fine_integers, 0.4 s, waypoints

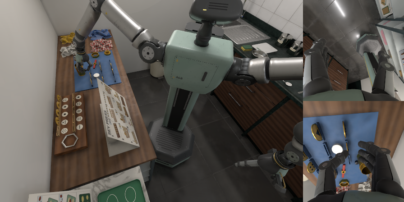R 23 -792 916, 8 -10 -99, 61 -79 13, 24, tips 0 -22 145, 23 20 146, 0 20 146, -23 20 147. L 435 372 1036, 0 0 -100, 0 -100 0, 126, tips 0 76 145, 23 -74 147, 0 -74 147, -23 -74 147. Base. Camera 730 -34 1706, -59 -16 -79, -32 95 4
2337,-79217,91634,28569,9727,636,2372,0,-2151,14463,2303,2012,14641,0,1990,14637,-2303,2004,14674,43453,37196,103551,31411,-1,-27,12610,0,7575,14486,2303,-7408,14653,0,-7408,14653,-2303,-7408,14653,0,0,0

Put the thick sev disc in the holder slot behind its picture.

-1227,-79765,88306,28575,9721,605,2403,0,-2136,14467,2303,2023,14636,0,2013,14641,-2303,1993,14615,43452,37176,103531,31404,-1,-37,12610,0,7575,14486,2303,-7410,14652,0,-7410,14652,-2303,-7410,14652,-8,-4,1
